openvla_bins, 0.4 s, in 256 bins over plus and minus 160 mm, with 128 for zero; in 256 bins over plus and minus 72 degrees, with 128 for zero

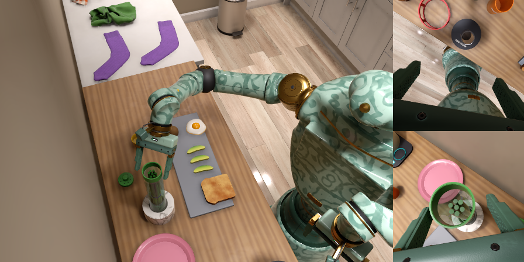R -134 118 1041, -20 94 29, -94 -27 21, 82. L 313 285 824, -1 59 81, -65 -62 44, 110. Base. Camera 1196, 1 -59 -81

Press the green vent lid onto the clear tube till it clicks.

124 84 150 129 132 132 106 128 128 128 128 128 128 255 128 128 128
